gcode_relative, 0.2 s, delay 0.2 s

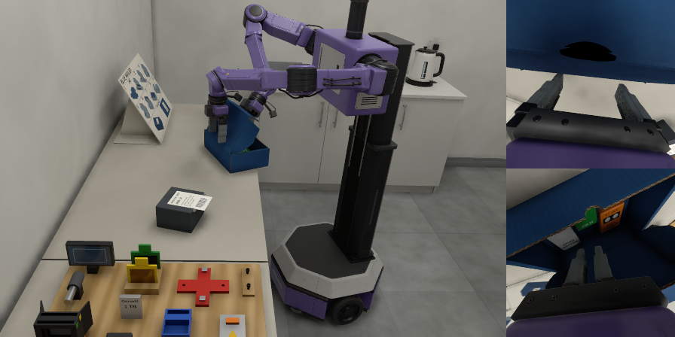R 461 -57 102, 62 33 -71, -16 94 30, 18. L 560 -1 113, 0 0 -100, -11 99 0, 94. Base. Camera 920 1481 793, -29 -83 -47, -95 30 6

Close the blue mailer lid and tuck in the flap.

T1 G91 G1 X-1.9 Y-10.1 Z0.1
T2 G91 G1 X-0.1 Y-0.2 Z-9.2
